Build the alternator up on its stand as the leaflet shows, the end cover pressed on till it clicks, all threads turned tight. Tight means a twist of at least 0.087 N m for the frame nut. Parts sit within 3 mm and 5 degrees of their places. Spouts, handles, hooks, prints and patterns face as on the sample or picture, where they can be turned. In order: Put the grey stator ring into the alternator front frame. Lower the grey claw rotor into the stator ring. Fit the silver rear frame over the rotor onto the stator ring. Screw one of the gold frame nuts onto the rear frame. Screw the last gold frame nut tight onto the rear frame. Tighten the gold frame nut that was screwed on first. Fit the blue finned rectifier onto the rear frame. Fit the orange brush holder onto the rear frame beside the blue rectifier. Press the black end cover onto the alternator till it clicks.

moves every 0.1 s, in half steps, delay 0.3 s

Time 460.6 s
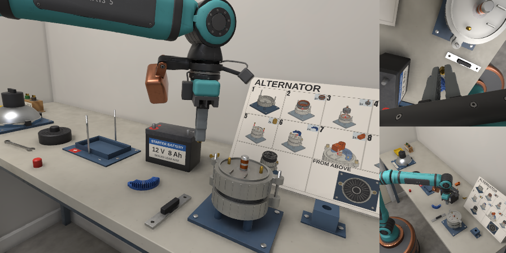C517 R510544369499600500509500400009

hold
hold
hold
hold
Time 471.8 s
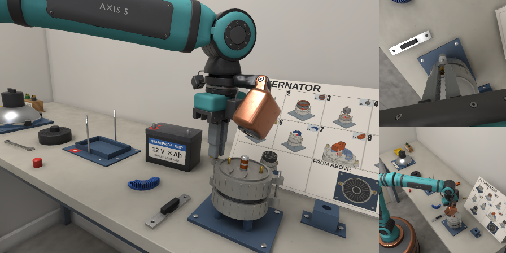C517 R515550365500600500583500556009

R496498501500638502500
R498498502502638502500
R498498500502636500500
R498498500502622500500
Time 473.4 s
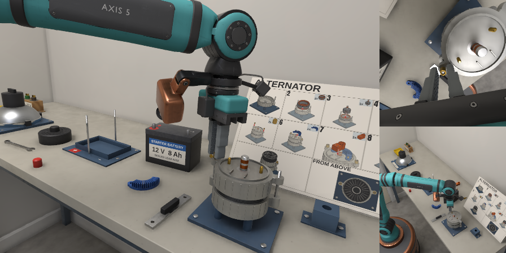C517 R515550365499600500543500410016

R498498500500374500500
R498498500500366500500
R496498499500364500500
R496496499500364500500
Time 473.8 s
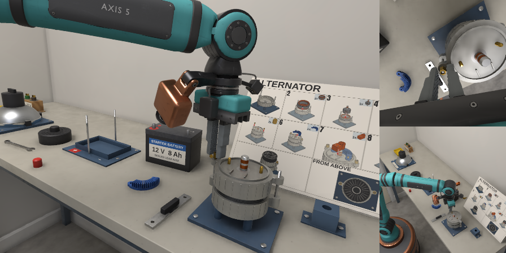C517 R515550365499600500579500439016

R496496499500362498500
R498496502500362498500
R498498502500364500500
R498498502500364500500
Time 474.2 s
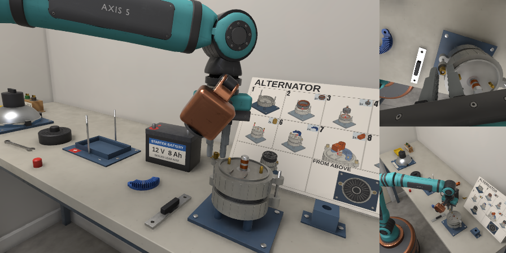C517 R515550364499600500598501518016

R498498500500364500500
R496496499500364498500
R496496499500364498500
R496496499500362500500
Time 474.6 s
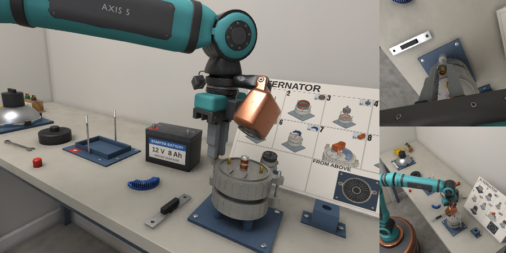C517 R515550365500600500553501585016

R498498500500362500500
R498498500500364500500
R498498500502364500500
R496496499502364500500
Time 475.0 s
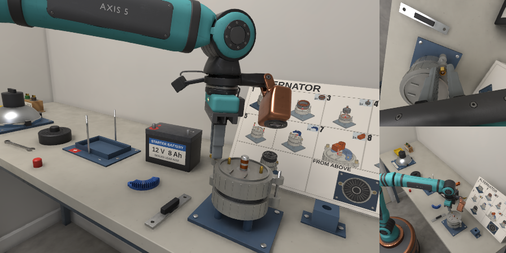C517 R515550365500600499473501596016

R498496500500364500500
R498496500500364500500
R498498500500362500500
R498498500500362500500
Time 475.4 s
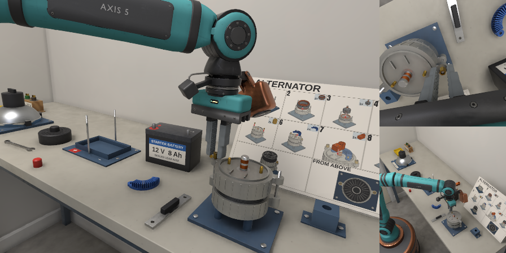C517 R515550365500600500411500545016

R496498499500364500500
R496496501500364500500
R496496501500372500500
R498498500500410500500
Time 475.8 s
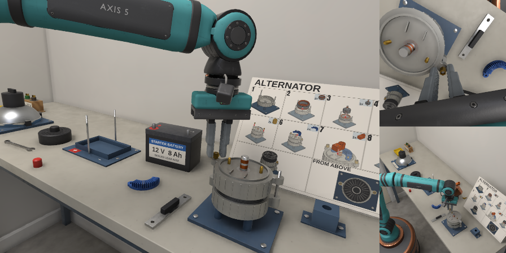C517 R515550365500600500406500465016

R498498500500454502500
hold
hold
R498496500500500500500
